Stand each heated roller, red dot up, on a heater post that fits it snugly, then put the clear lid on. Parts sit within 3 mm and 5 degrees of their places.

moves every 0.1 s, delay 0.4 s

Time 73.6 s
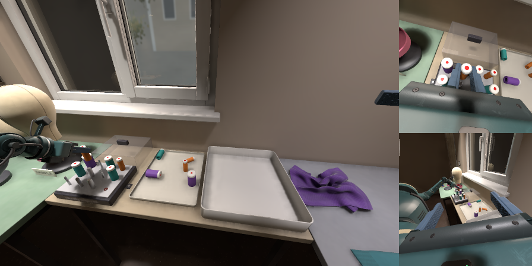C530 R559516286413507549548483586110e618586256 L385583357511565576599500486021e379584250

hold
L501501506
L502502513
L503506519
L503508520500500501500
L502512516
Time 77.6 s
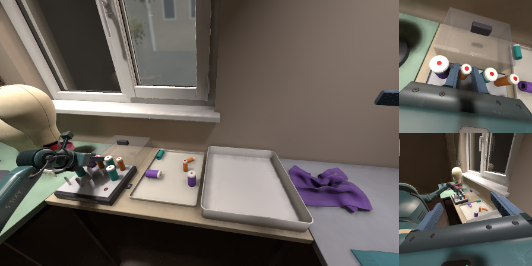C530 R559516286413507549548483586110e618586256 L386601366510565575599501486028e385589254

L519490497494515510500
L526499497494515511500
L529501497494515511500
L530502497494515511500
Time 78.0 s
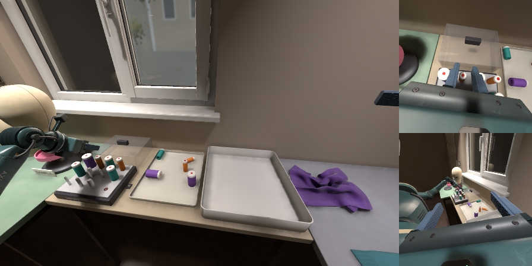C530 R559516286413507549548483586110e618586256 L387584366512569572597508475029e382580260

L530502496494515510500e508497514
L530501496494516510500e509496515
L530501496494516511500e510495516
L529501496494515511500
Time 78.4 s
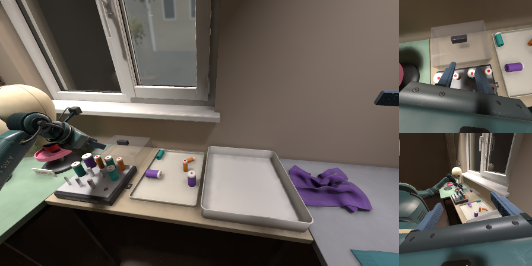C530 R559516286413507549548483586110e618586256 L396581364515577562587520454045e383576265

L529502496494515511500
L529502496494515510500
L529504496494515510500
L529510496494515511500
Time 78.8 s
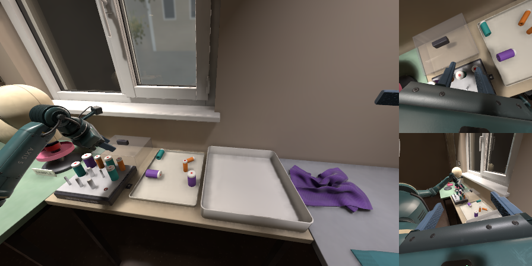C530 R559516286413507549548483586110e618586256 L409582363516584552570527434045e386574271

L528516496494515511500
L528521496494515511500
L528522497494515510500
L528523497494515510500
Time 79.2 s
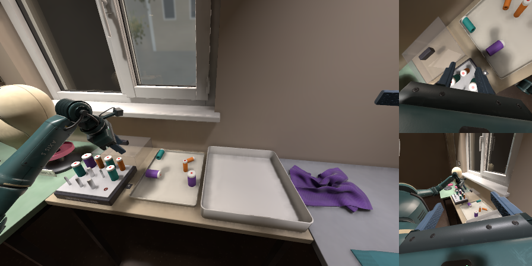C530 R559516286413507549548483586110e618586256 L421583361512590541550530419045e391571278

L528523496494515511500
L528524496494515511500
L528523497494515511500
L527523497494514510500
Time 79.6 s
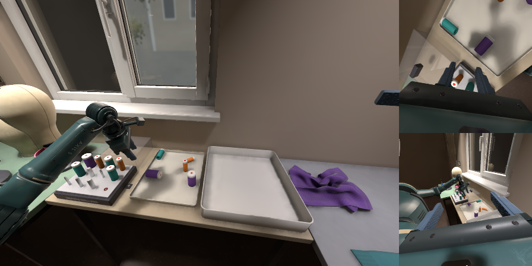C530 R559516286413507549548483586110e618586256 L432591359505595531526529408045e396571283

L524520497495513509500e522504510
L517514498496510507500
L510509499498506504500
L504504500
